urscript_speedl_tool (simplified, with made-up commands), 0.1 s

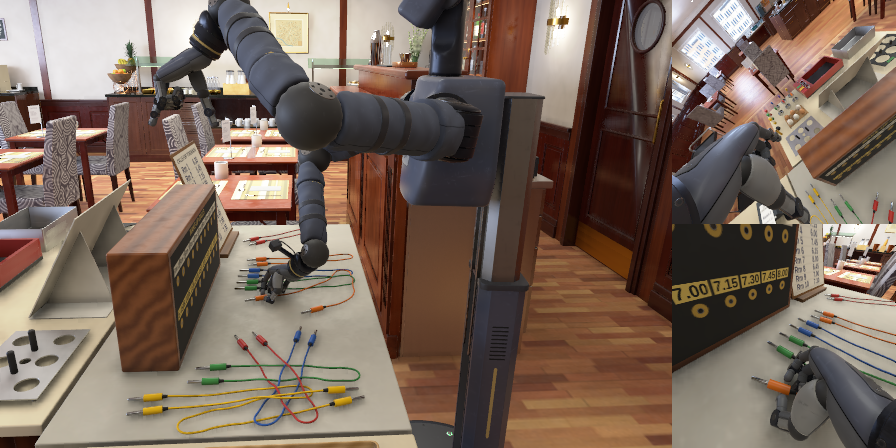R -194 634 1265, -47 86 -20, -39 0 92, 11, tips 17 29 107, 17 65 108, 6 44 74, -10 40 66, -22 39 60. L -288 113 968, 0 100 0, 100 0 -5, 72, tips 15 12 123, 16 -105 124, 6 -43 74, -10 -40 66, -22 -39 60. Camera 635, 0 31 95, 100 -1 0

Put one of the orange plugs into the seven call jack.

right: speedl(in_tool([-0.008, 0.000, 0.012, 0.00, 0.00, 0.00]), a=5)
right: rq_move(226)
right: set_thumb([0.000, 0.000, 0.000])
right: set_index([0.000, 0.000, 0.000])
right: set_middle([0.000, 0.000, 0.000])
right: set_ring([0.000, 0.000, 0.000])
right: set_little([0.000, 0.000, 0.000])
left: speedl(in_tool([0.000, 0.000, 0.000, 0.00, 0.00, 0.00]), a=5)
left: rq_move(65)
left: set_thumb([0.000, 0.000, 0.000])
left: set_index([0.000, 0.000, 0.000])
left: set_middle([0.000, 0.000, 0.000])
left: set_ring([0.000, 0.000, 0.000])
left: set_little([0.000, 0.000, 0.000])
